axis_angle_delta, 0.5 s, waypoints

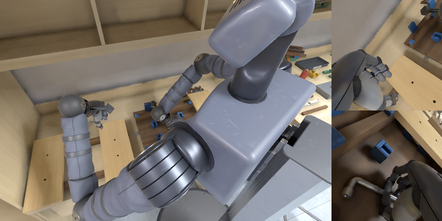R 401 -163 767, 0 0 -100, -24 -97 0, 0, tips 18 36 105, 21 55 107, 6 43 70, -10 40 61, -21 39 55. L 485 185 1031, 0 0 -100, -71 71 0, 31, tips 15 -24 125, 21 -70 125, 4 -70 125, -12 -70 122, -27 -72 109. Base. Camera -57 337 1624, 50 -47 -72, -68 -73 1

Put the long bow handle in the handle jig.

right position: 0.0 0.0 0.8; gripper: 0.0; thumb: 0.1 0.9 -0.4; index: 0.0 -1.0 -0.5; middle: 0.0 0.0 -0.4; ring: 0.0 0.1 -0.5; little: 0.0 0.1 -0.3
left position: 0.0 0.0 0.0; gripper: 3.1; thumb: 0.0 0.0 0.0; middle: 0.0 0.0 0.0; ring: 0.0 0.0 0.0; little: 0.0 0.0 0.0
base: 0.0 0.0 0.0
